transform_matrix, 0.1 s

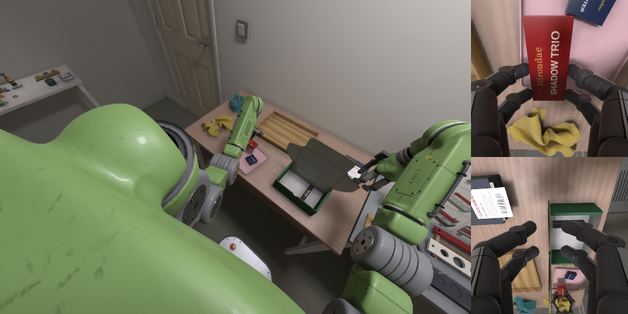R 592 -134 238, 1 14 -99, -100 5 -1, 29, tips 18 -23 147, 18 22 146, -18 22 146, -18 -22 146. L 564 393 74, 3 11 -99, -100 4 -3, 42, tips 18 27 147, 18 -30 146, -18 -29 146, -18 28 147. Base. Camera 89 49 763, 42 37 -83, 66 -75 0
right matrix: -0.050 -0.999 0.013 0.592 -0.989 0.051 0.141 -0.134 -0.141 -0.006 -0.990 0.238; gripper: 0.029; thumb: 0.018 -0.023 0.147; index: 0.018 0.022 0.146; middle: -0.018 0.022 0.146; ring: -0.018 -0.022 0.146
left matrix: -0.038 -0.999 0.032 0.564 -0.993 0.042 0.110 0.393 -0.112 -0.028 -0.993 0.074; gripper: 0.042; thumb: 0.018 0.027 0.147; index: 0.018 -0.030 0.146; middle: -0.018 -0.029 0.146; ring: -0.018 0.028 0.147
base: 0.000 0.000 0.000

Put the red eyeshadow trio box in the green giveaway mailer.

right matrix: -0.050 -0.999 0.014 0.592 -0.989 0.051 0.142 -0.135 -0.143 -0.007 -0.990 0.238; gripper: 0.030; index: 0.018 0.023 0.147; middle: -0.018 0.023 0.147; ring: -0.018 -0.023 0.147
left matrix: -0.177 -0.979 0.101 0.553 -0.977 0.187 0.105 0.361 -0.122 -0.080 -0.989 0.090; gripper: 0.027; thumb: 0.018 0.023 0.145; index: 0.018 -0.024 0.145; middle: -0.018 -0.022 0.145; ring: -0.018 0.022 0.145
